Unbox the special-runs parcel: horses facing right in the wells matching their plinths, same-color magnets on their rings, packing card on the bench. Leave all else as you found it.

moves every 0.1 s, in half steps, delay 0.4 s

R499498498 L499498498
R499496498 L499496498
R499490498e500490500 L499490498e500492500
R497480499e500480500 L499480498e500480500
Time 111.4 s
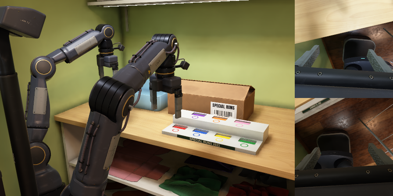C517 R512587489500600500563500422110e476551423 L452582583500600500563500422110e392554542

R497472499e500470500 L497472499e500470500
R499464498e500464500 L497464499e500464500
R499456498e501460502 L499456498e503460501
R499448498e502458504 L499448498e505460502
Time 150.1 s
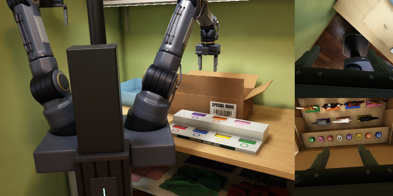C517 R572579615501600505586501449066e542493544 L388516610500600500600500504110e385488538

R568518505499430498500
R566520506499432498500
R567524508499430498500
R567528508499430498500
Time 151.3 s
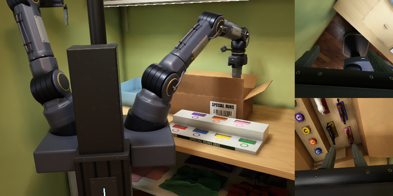C517 R614599620499600500561501579036e566523561 L388516610500600500600500504110e385488538

hold
hold
R494526501
R492554502501502497500
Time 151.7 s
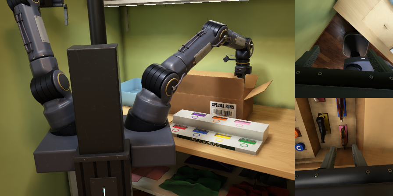C517 R617608621500600500552500586036e568528563 L389516610500600500600500504110e385488538

R496570500
R499564498
R498554496
R499538498
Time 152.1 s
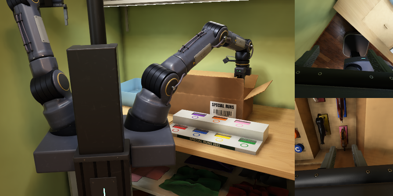C517 R617611621499600500552501586036e569529563 L388516610500600500600500504110e385488538

R499518498
R499504498
hold
hold
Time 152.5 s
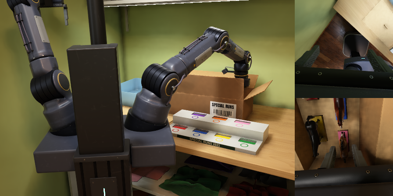C517 R617626621500600500552500585036e570536566 L389516610500600500600500504110e385488538

R496498497500500500477
hold
hold
R499496498
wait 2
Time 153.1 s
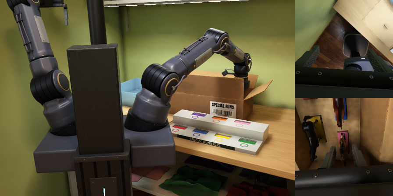C517 R617626621500600500552500585036e570536566 L388516610500600500600500504110e385488538

R499484498500500500495
R499462498
R499430498
R496406497
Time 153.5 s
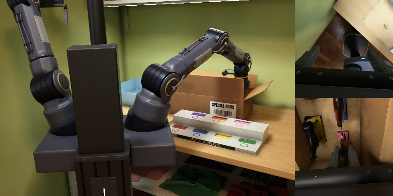C517 R617626621500600500552500585017e570536566 L388516610500600500600500504110e385488538

R495392496502504499500
R495388491500510500500
R495386482500520500500
R493390474500530500500
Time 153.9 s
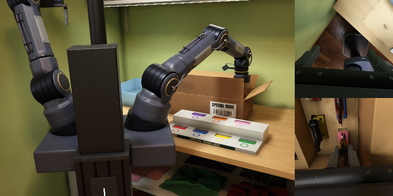C517 R617616621500600500552500585017e569532565 L389516610500600500600500504110e385488538

R490394464500544500500
R486402451500560500500
R484418443501570502500
R483436441501574502500
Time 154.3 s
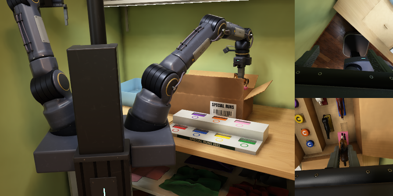C517 R616593619501600500561499579017e566522561 L388516610500600500600500504110e385488538

R483456441498574501500
R482468440498576501500
R484476439500578500500
R484484439500576500500
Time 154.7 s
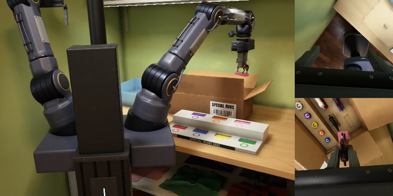C517 R614574609501600501590499544017e560509552 L388516610500600500600500504110e385488538

R484492439500578500500
R484496439500578500500
R482498440500578500500
R484498439500578500500
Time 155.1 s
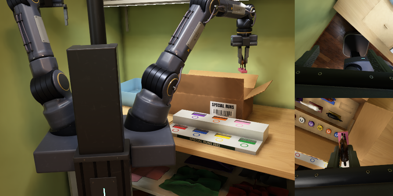C517 R610568595501600500598499482017e553497541 L388516610500600500600500504110e385488538

R484498439501576502500
R484498439501578502500
R484500439500580500500
R484500439500576500500
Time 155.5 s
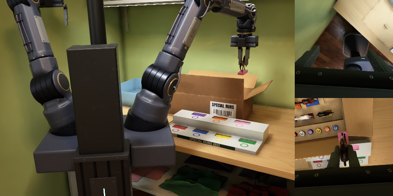C517 R607567583501600500577499437017e549493535 L388516610500600500600500504110e385488538

R483502441500574500500
R484504443500574500500
R485522445500572500500
R485548447500568500500
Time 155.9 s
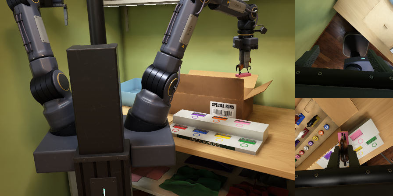C517 R604568571500600500530500405017e543489527 L388516610500600500600500504110e385488538

R488574452500560500500
R490594460500548500500
R493602474500532500500
R495606482500520500500
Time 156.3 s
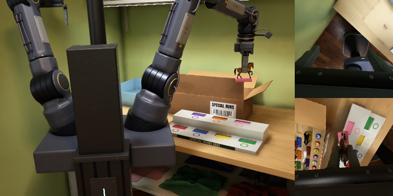C517 R600571559500600500477500403017e539486519 L388516610500600500600500504110e385488538

R496602488500512500500
R496596493
R498568496
R499530498
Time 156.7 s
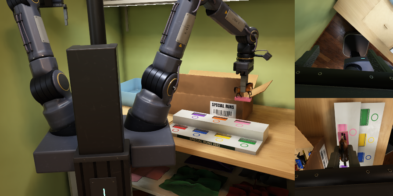C517 R599592552500600500448500415017e541487522 L388516610500600500600500504110e385488538

hold
hold
hold
R504508507495502491500
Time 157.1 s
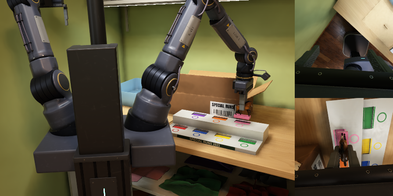C517 R598610551500600500444499417017e549492532 L388516610500600500600500504110e385488538

R507518514493502483500
R505518513494502485500
R502510504
R497508499499500498500
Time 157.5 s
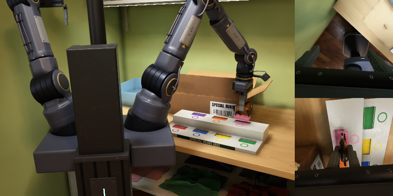C517 R599611552502600499444500417017e550493533 L388516610500600500600500504110e385488538

R496508497
R497506499501500502500
R497504499505500504500
R501506497506500508500
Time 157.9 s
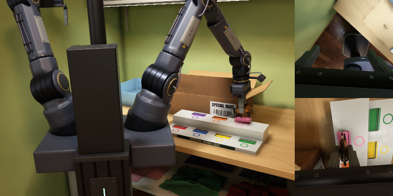C517 R600614554509600496443502418017e550494536 L388516610500600500600500504110e385488538

R503506496508500511500
R503504496
hold
hold
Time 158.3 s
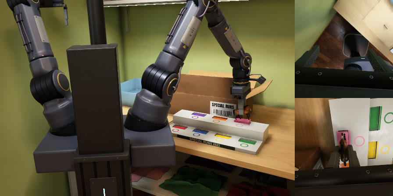C517 R599615554507600497443502418017e551495537 L388516610500600500600500504110e385488538

R499500498500500500514
hold
hold
hold
R499492498
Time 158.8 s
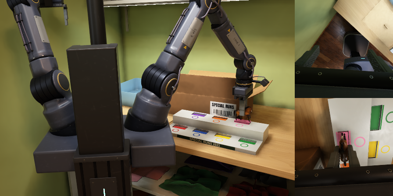C517 R600616553502600500443502418017e553496536 L388516610500600500600500504110e385488538

R499460498
R497426499
R496402502
R495392507
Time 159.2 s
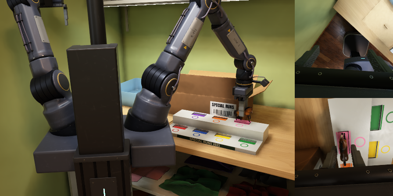C517 R600616553502600500443501418031e553496536 L388516610500600500600500504110e385488538

R493392522
R492396536
R486412555
R480428574501498502500
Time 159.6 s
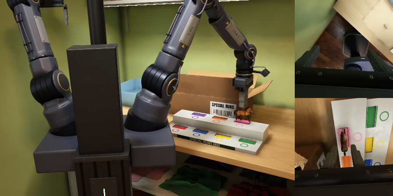C517 R599600554502600501443502418031e544489526 L388516610500600500600500504110e385488538

R475450590
R473472600500498500500
R474494604498498501500
R473508607e521522561
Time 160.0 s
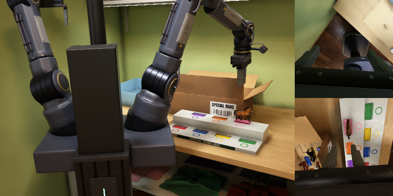C517 R598582561502600500443502418031e540486521 L388516610500600500600500504110e385488538

R472520605501498502500
R474526602
R473530603503496501500
R473534603
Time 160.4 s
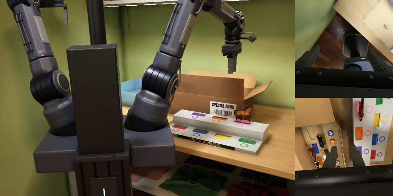C517 R592575582502600500445501417031e542488528 L388516610500600500600500504110e385488538

R474536597
R474540597500498500500
R474544597
R476548592
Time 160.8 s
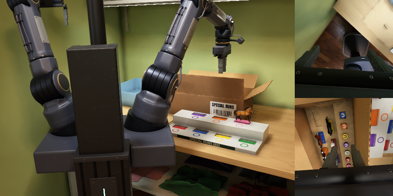C517 R587580605501600500446500416031e546494543 L388516610500600500600500504110e385488538

R477556589503498501500
R478562582
R484568560
R489564535
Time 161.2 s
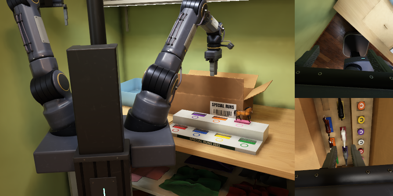C517 R581589626500600499447500415031e546504561 L388516610500600500600500504110e385488538

R496540514
R499510503
hold
hold
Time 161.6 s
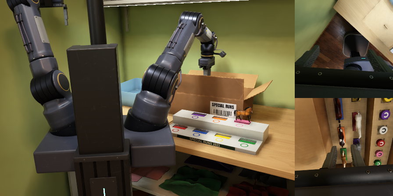C517 R577602643500600500448500415031e546519575 L388516610500600500600500504110e385488538

R500526496500498500505
R502554495 L499500498
R502570495
R501564497499500498500
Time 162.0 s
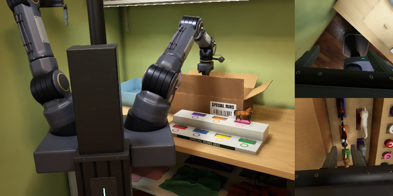C517 R576608646500600500448500415031e546522578 L388516610500600500600500504110e385488538

R498554496
R499538498
R501518497
hold
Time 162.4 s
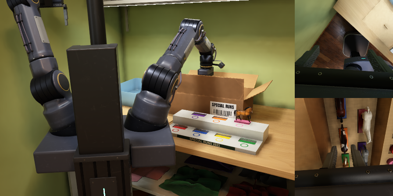C517 R577617645500600500448500414035e547526580 L388516610500600500600500504110e385488538

hold
R499498498
R499498498500500500477
hold
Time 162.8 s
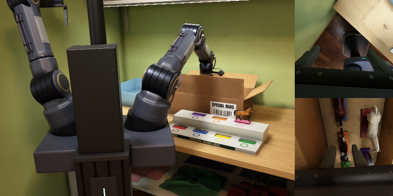C517 R577626645500600500449500414036e547530582 L388516610500600500600500504110e385488538

hold
hold
hold
hold
R499494498500500500495
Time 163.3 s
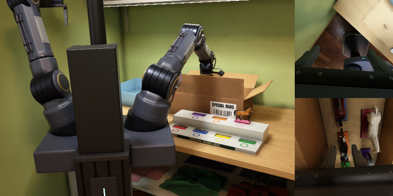C517 R577626645500600500448500414028e547530582 L388516610500600500600500504110e385488538

R499474498
R499448498
R498418496
R498396496e498456474
R498388492
